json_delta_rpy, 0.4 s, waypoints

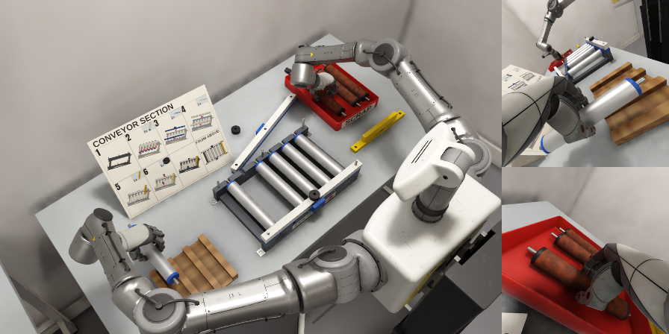R 728 -370 29, -1 -13 -99, -3 -99 13, 33, tips 14 25 134, 25 74 135, 6 75 135, -11 75 131. L 538 513 89, -5 -12 -99, -5 99 -12, 33, tips 14 -25 134, 24 -74 135, 6 -74 135, -11 -74 131. Base. Camera -102 595 1303, 47 -34 -82, -62 -79 -3

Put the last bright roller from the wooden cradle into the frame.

{"right": {"position": {"x": 0.0, "y": -0.6, "z": 4.4}, "grip": 0.35, "thumb": {"thumb_x": 0.0, "thumb_y": -0.9, "thumb_z": 0.0}, "index": {"index_x": -0.1, "index_y": 1.0, "index_z": 0.0}, "middle": {"middle_x": 0.4, "middle_y": 1.6, "middle_z": 0.1}, "ring": {"ring_x": 0.0, "ring_y": 1.8, "ring_z": 0.2}}, "left": {"position": {"x": -2.0, "y": -61.2, "z": 45.3}, "rotation": {"roll": 0.1, "pitch": -1.7, "yaw": -0.5}, "grip": 0.17, "thumb": {"thumb_x": 4.0, "thumb_y": -43.0, "thumb_z": -17.0}, "index": {"index_x": -2.2, "index_y": 25.7, "index_z": -9.1}, "middle": {"middle_x": -0.5, "middle_y": 12.5, "middle_z": -4.8}, "ring": {"ring_x": 0.1, "ring_y": 6.0, "ring_z": -1.6}}}
